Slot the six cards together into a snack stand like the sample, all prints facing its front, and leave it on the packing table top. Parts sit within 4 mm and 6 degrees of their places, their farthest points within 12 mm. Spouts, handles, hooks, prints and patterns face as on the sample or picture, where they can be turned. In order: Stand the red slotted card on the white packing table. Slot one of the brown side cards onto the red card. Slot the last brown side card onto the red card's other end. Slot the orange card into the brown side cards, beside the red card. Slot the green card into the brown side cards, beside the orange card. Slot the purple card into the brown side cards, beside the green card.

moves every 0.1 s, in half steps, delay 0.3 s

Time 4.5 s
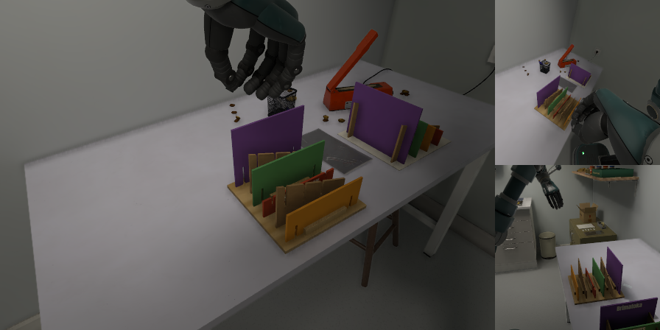C538 R496535334481594527578498563000t516542620i520556623m504560624r488563622l472564609e556473340

R509594549512568501500e454546522
R509604549512568499500e452566540
R509606551512568499500e455582552
R509606553510570499500e459584550
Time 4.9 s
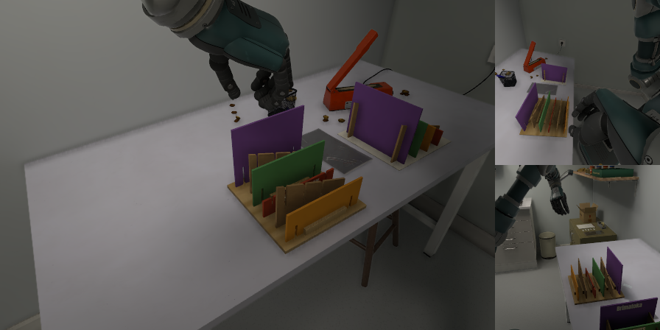C538 R498544345495591540598497519016t515531624i521562626m504562625r488563622l472564609e549479342

R509606555510570497500e465590551
R509606553511568495500e474610564
R509606553509566493500e484620565
R509600551509560495500e493618558
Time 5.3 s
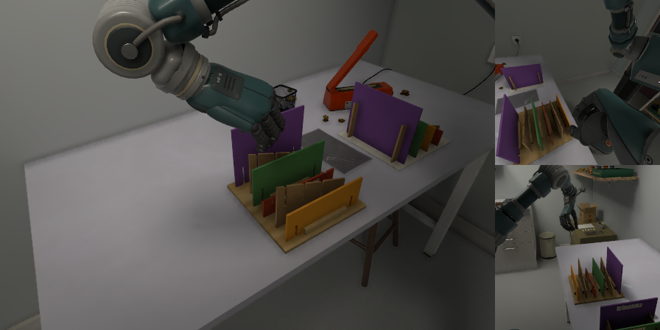C538 R501565357517588545595496470016t515531625i521562626m504562625r488563622l472564609e540494351

R508588543507552495500e494600538
R507564529504538496500e498578526
R505540514502524498500
R504516504502510500500
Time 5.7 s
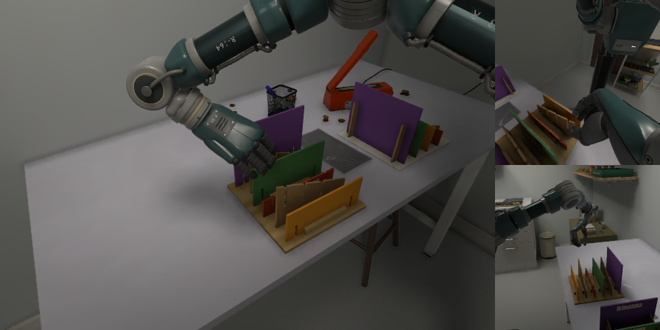C538 R503587368541584537572496430016t515531625i521562626m504562625r488563622l472564609e537516363

hold
R500498498
R500498498500500500500
hold
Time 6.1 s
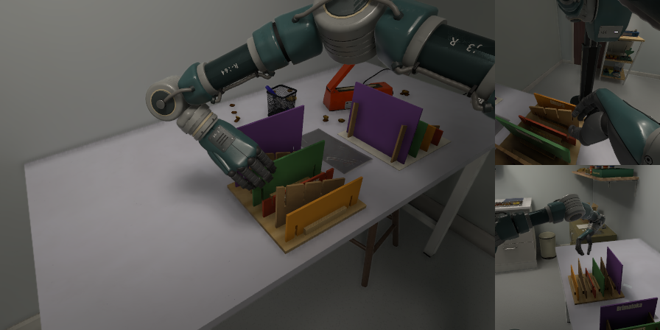C538 R505597372549582529556496417016t515531625i521562626m504562625r488563622l472564609e537527367

hold
hold
hold
hold
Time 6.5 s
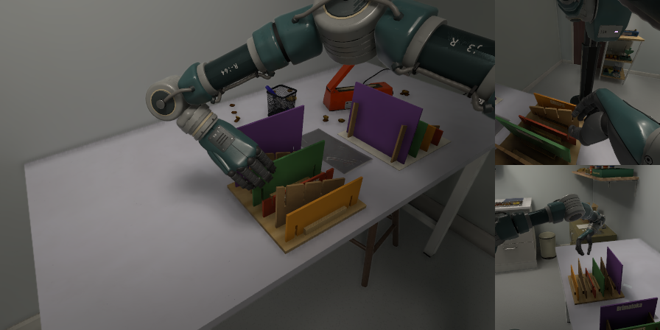C538 R505596372549582529556496417016t515531625i521562626m504562625r488563622l472564609e537527367

R503498494
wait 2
R502498498
hold
R502504498
R504532500
R508564503
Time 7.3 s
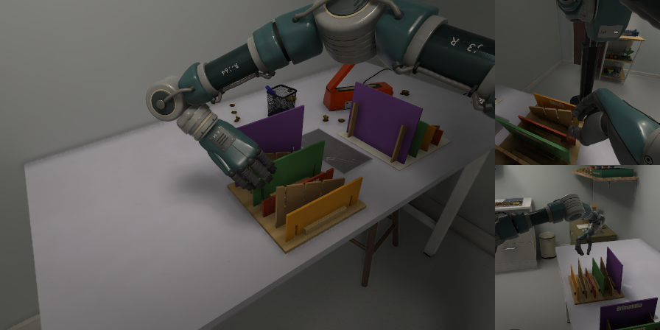C538 R505596372549582529556496417016t515531625i521562626m504562625r488563622l472564609e537527367

R508582503e494564503
R504580500e490566499
R502568498
R500556496
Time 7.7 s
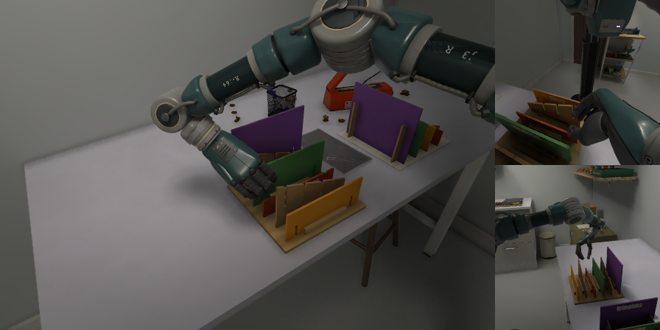C538 R506603372549582529556496417016t515531625i521562626m504562625r488563622l472564609e536530367

R500542496
R502532498
R502522498
R502514498
